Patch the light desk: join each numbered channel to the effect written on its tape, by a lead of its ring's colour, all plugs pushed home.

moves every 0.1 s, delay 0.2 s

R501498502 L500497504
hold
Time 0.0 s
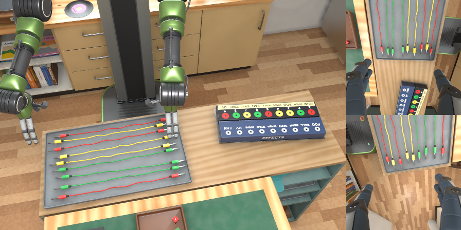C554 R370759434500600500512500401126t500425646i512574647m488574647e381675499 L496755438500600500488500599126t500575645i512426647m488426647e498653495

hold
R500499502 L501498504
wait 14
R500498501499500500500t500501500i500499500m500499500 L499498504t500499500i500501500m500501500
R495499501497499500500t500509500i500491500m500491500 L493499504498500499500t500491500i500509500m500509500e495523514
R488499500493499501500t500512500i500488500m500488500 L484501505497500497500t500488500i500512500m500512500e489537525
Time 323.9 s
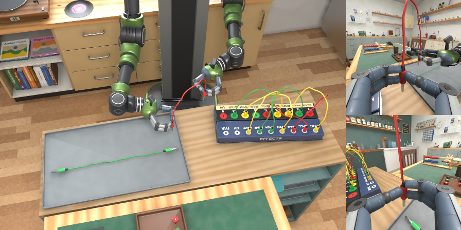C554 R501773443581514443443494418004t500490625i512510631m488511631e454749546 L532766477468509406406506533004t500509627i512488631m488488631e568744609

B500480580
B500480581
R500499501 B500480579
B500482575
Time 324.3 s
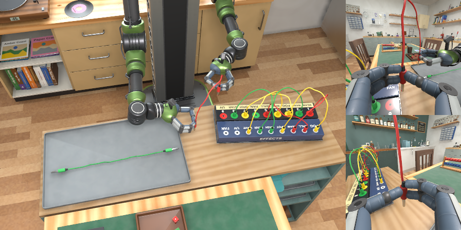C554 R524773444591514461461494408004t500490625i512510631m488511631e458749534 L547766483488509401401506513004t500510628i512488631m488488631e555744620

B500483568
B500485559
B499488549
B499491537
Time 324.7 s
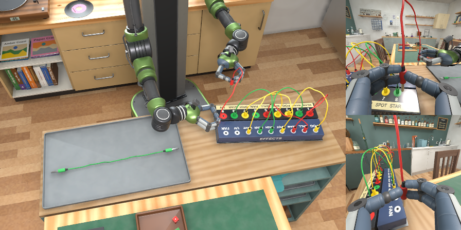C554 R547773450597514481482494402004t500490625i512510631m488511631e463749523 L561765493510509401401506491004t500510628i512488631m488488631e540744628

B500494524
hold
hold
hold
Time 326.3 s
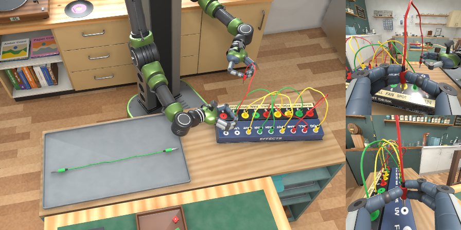C554 R564780454599515493494493400004t500490625i512510631m488511631e469748515 L576766499521511403402507480005t500511629i512488631m488488631e530746626

R509517501
hold
hold
R500501500
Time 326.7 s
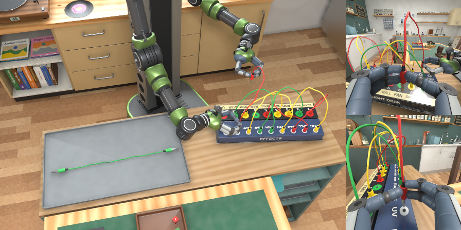C554 R568787453598516492493492401004t500490625i512510631m488511631e472747512 L583766500521512403402508480005t500511629i512489631m488488631e530747620

hold
hold
hold
hold
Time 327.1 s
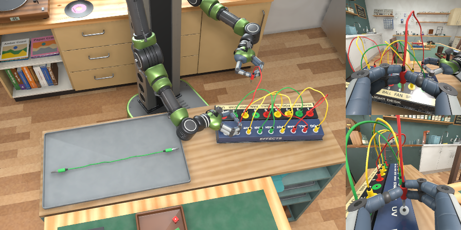C554 R568788453598516492493492401004t500490625i512510631m488511631e473747511 L583766500521512403402508480005t500511629i512489631m488488631e530747620

hold
R500501501
R499503501
R499505501
R499507500
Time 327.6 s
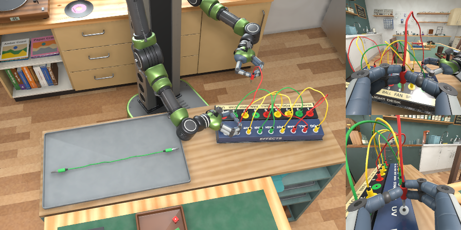C554 R568788453598516492493492401004t500490625i512510631m488511631e473747511 L583766500521512403402508480005t500511629i512489631m488488631e530747620

R499508500
R499508500
R499507501
R500505501
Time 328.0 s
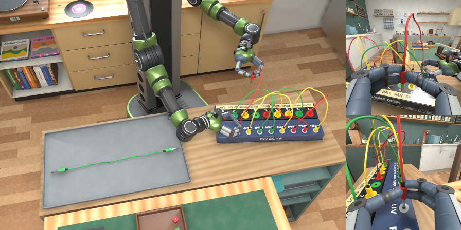C554 R568790453598516492493492401004t500490625i512510631m488511631e473746510 L583766500521512403402508480005t500511629i512489631m488488631e530747620

R500503501
hold
hold
hold
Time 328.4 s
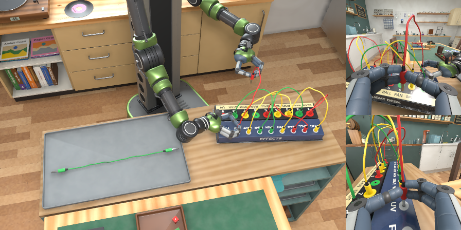C554 R568792453598516492493492401004t500490625i512510631m488511631e474746509 L583766500521512403402508480005t500511629i512489631m488488631e530747620

R499502501
R499504501
R499508501
R500510501
R500512501
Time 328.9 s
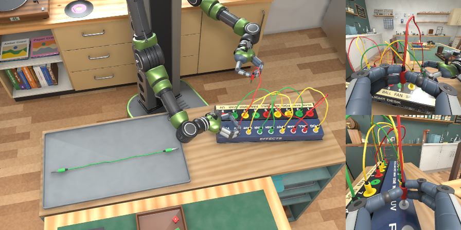C554 R568793453598516492493492401004t500490625i512510631m488511631e474746509 L583766500521512403402508480005t500511629i512489631m488488631e530747620

R500514501
R499515501
R499515502
R499515502
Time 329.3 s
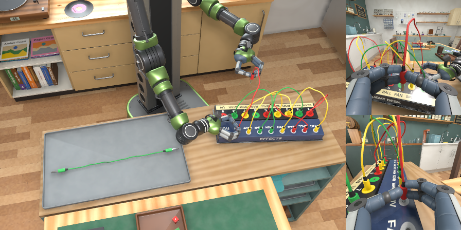C554 R568796453598515492493491401004t500490625i512511631m488511631e475745507 L583766500521512403402508480005t500511629i512489631m488488631e530747620

R499513502
hold
hold
hold
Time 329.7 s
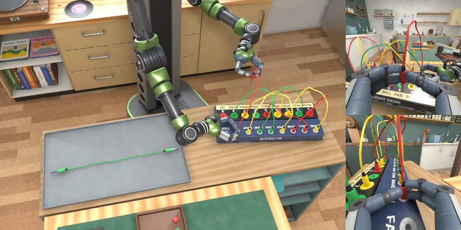C554 R568799453599515492493491401004t500490625i512511631m488511631e476744504 L583766500521512403402508480005t500511629i512489631m488488631e530747620

hold
R499505502t500516489i500483489
R499502502501499501500t500511493i500489492m500488492
R499500502t500499500i500500497m500499497
R500498501t500491504i500507500m500507500
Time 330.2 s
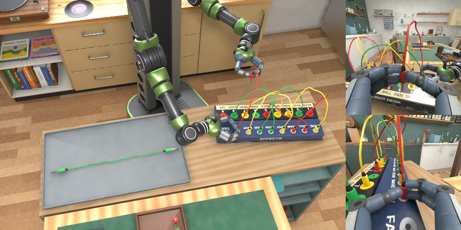C554 R568799453598515492493491401004t500490625i512511631m488511631e476744504 L582766500521512403402508480005t500511629i512489631m488488631e530747620

R500498501500501500500t500489504i500508500m500508500
R499498501t500489505i500508501m500508501 L500499501
R496497502t500494502m500504501
R492497502t500499500i500501500m500501500
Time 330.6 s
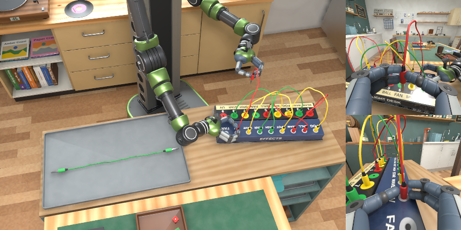C554 R568799453598516492494492401018t500482629i512517630m488517630e476744505 L583766499521512403402508480005t500511629i512489631m488488631e530747620

R484496502
R476495502i500499500
R467493503
R459491504 L498500500
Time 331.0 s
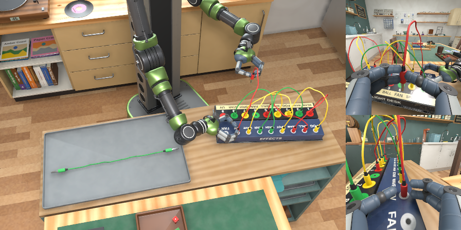C554 R566798454598516492493491401023t500479629i512520630m488520631e474745507 L583766500521512403402508480005t500511629i512489631m488488631e530747620

R451488505 L492502498
R446486505 L484505496
R444483505500501500500 L469510491
R443481506500503500500 L456514486
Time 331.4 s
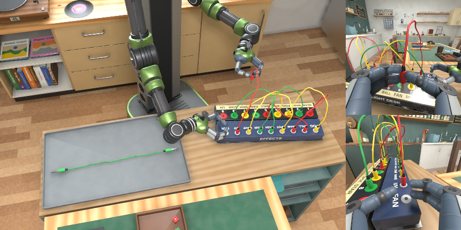C554 R553795454598516492493491401023t500479629i512519631m488520631e468748513 L582766499521512403402508480005t500511629i512489631m488488631e530747620

R443477506500507500500 L445519481
R444473507500512499500 L442522477
R445469507500517499500 L446526472
R447466508500520499500 L454529466
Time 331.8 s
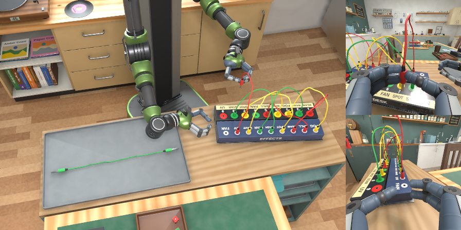C554 R536790456598517488489492401023t500480629i512519631m488520631e461751523 L569770494521512403402508480005t500511629i512489631m488488631e533746626

R450465508500521499500 L466531463
R454467507500520500500 L477531462
R462473506500516500500 L488529466
R472480504500512500500 L495525472
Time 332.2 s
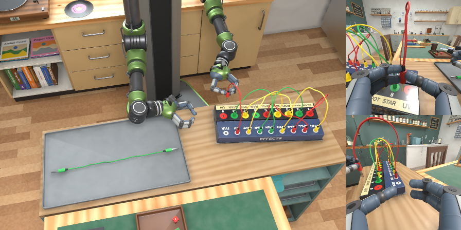C554 R519780457593516468469492405023t500480629i512519631m488520631e457752540 L556779484521512403402508479005t500511629i512489631m488488631e544748625

R483488503 L499520480
R491494502499504499500 L501514487
L501508493
R499499501
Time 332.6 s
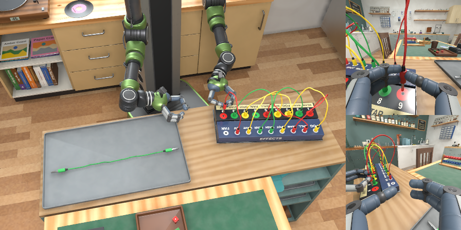C554 R511774458589517457458492410023t500480629i512519631m488520631e458751551 L554787475521512403402508480005t500511629i512489631m488488631e547750614

hold
R500499501500500500500
hold
hold
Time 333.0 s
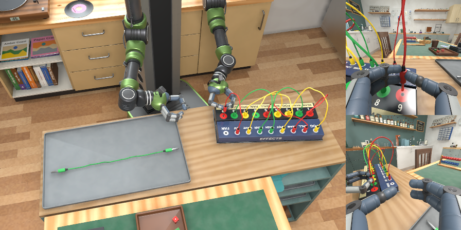C554 R510773458588516456456491410023t500480629i512519631m488520631e459751552 L554788474521512403402508480005t500511629i512489631m488488631e548751612

L500501501
L500503501501500501500
L500505501
L500507501501500502500
L500508501
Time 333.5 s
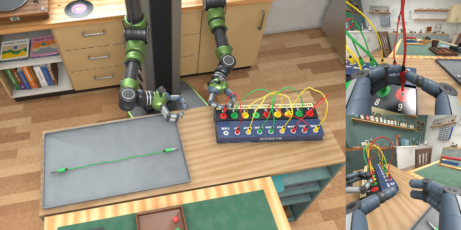C554 R510773458588516456456492410023t500480629i512519631m488520631e459751552 L554789474521513403402507480005t500511629i512489631m488488631e548751612

L500508501
L500506501
L499504501
L499503501
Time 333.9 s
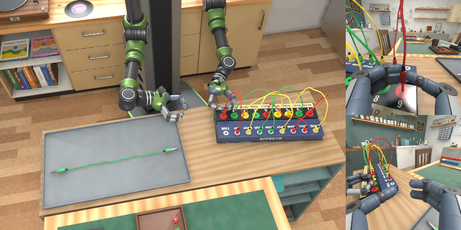C554 R510773458588516456457492410023t500480629i512519631m488520631e459751552 L554791474521513403402506480005t500511629i512489631m488488631e548751611

hold
hold
hold
hold
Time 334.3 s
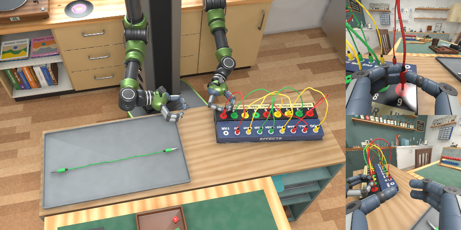C554 R510773458588516456457492410023t500480629i512519631m488520631e459751552 L554793474521514403402506480005t500511629i512489631m488488631e548751611

hold
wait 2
L500501501
L500504501
L500507501
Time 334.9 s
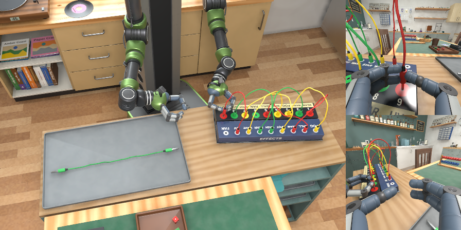C554 R510773458588516456457492410023t500480629i512519631m488520631e459751552 L554793474521514403402506480005t500511629i512489631m488488631e548751611

L500510501
L500513501
L500515501
L499516502
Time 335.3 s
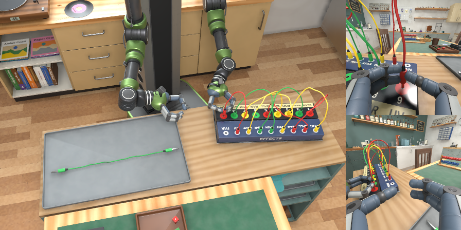C554 R510773458588516456457492410023t500480629i512519631m488520631e459751552 L554795474521513403402506480005t500511629i512489631m488488631e548751610

L499516503
L499516503
L499513502
L499510502
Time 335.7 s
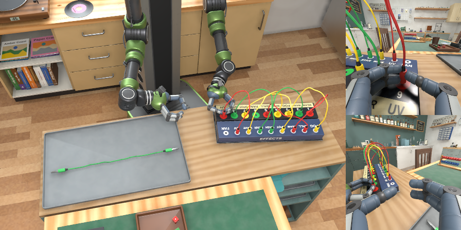C554 R510773458588516456457492410023t500480629i512519631m488520631e459751552 L554798474521513403402506480005t500511629i512488631m488488631e548751608

Lt500480483i500517489m500517489
hold
hold
hold
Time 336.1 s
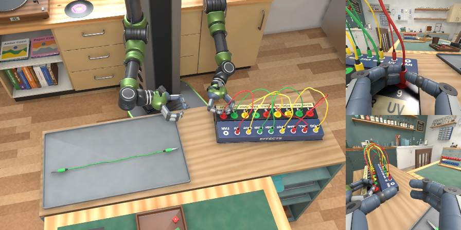C554 R510773458588516456457491410023t500480629i512519631m488520631e459751552 L554799474521512403402506480005t500510628i512488631m488488631e548751607

Lt500483487m500517489
hold
hold
hold
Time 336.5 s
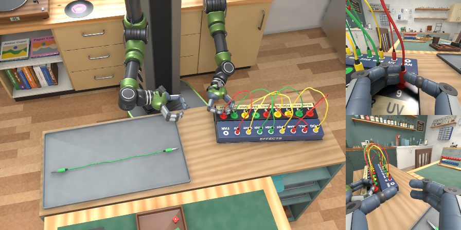C554 R510773458588516456456491410023t500480629i512519631m488520631e459751552 L554799474521512403402507480004t500509627i512488631m488488631e548751607

L500506503t500487490i500514492m500513492
L500503502t500495497i500505498m500505498
L501501501t500501500i500499500m500499500
L501499501t500502500i500498500m500498500
Lt500503500i500497500m500496500
Lt500504500i500496500m500496500
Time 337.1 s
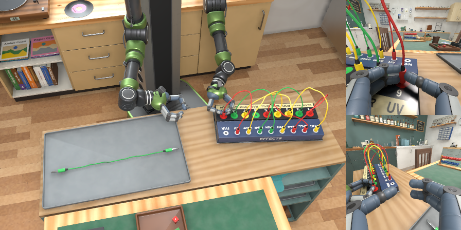C554 R510773458588516456456492410023t500480629i512519631m488520631e459751552 L554799474521513403402506480006t500510627i512487631m488487631e548751608

L500498503t500508501i500494500m500495500
L499498508t500509502
L496497516t500506502i500497500
L495496524
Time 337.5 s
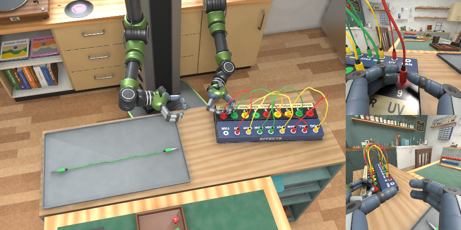C554 R510773458588516456457492410023t500480629i512519631m488520631e459751552 L554799474521514403402506480017t500516628i512482631m488482631e548751608

L493493534t500500501
L491490541i500501499
L490484547
L490477548
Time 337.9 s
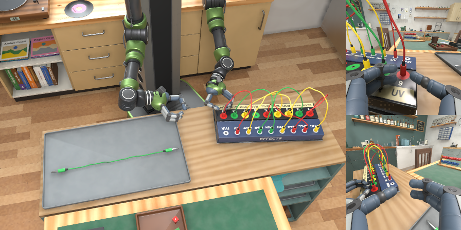C554 R510773458588516456457492410023t500480629i512519631m488520631e459751552 L552798482521514403402506480023t500520629i512480631m488481631e547751614

L491467546
L491459542
L492453537
L493453532
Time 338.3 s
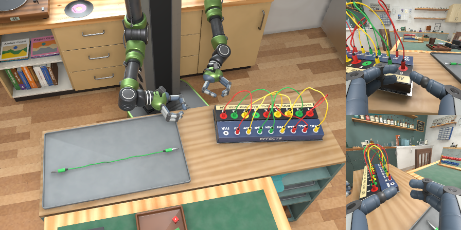C554 R510773458588516456457492410023t500480629i512519631m488520631e459751552 L549790496521514403402506480022t500520630i512481630m488481631e546747629

L495460525
L497470518
L498481511
hold
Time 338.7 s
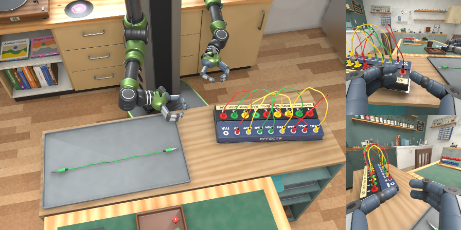C554 R510773458588516456457492410023t500480629i512519631m488520631e459751552 L547777505521514403402506480022t500520630i512481630m488481631e545741643

hold
hold
hold
B500500499
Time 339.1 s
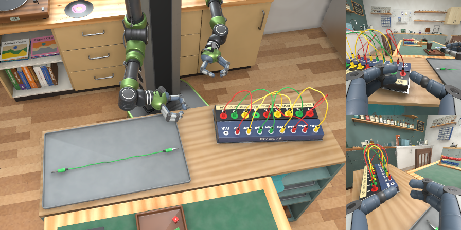C554 R510773458588516456457492410023t500480629i512519631m488520631e459751552 L547774507521514403402506480022t500520630i512481630m488481631e545739647

B502498491
B506496476
B510492459
B513489445
B514487435
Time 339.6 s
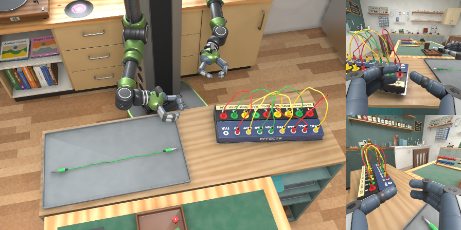C554 R505773456586516452453491412023t500480629i512519631m488520631e458751552 L544773504517513402401506484022t500520630i512481630m488481631e547739644

B516486429
B516486429
B515487434
B512489443
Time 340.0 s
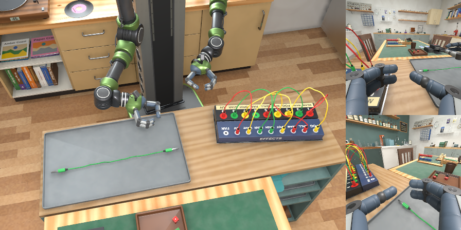C554 R479773448576516437437492423023t500480629i512519631m488520631e451751551 L526774487498513401400506503022t500520630i512481630m488481631e555739626

B509491456
B506495472
hold
hold
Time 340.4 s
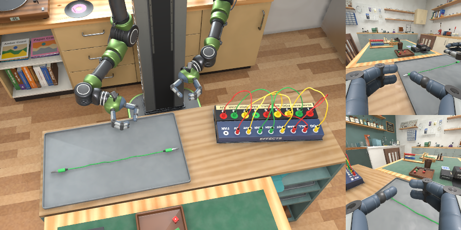C554 R457773445565516426426492433023t500480629i512519631m488520631e445751551 L510774476483514402402506518022t500520630i512481630m488481631e560739608

hold
hold
hold
hold
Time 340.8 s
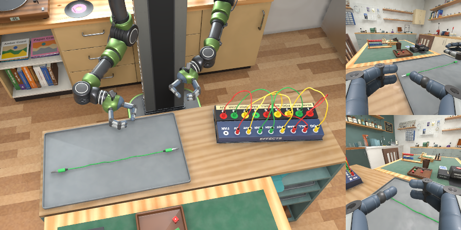C554 R456773445565516425426491434023t500480629i512519631m488520631e444751552 L509774477482513403402506519022t500520630i512481630m488481631e560739606

R495504494500499503500 L497495497500503499500m500501499
R490508487501499507500t500504498i500497499m500497499 L496491494500507498500t500497498i500502499m500503498
R480516474502498513500t500502500i500498500m500497500 L492482488501513495500t500498500i500502500m500502500
R470523461502496519500t500504498i500497499m500496499 L489476481501518492500t500496498i500502499m500503499
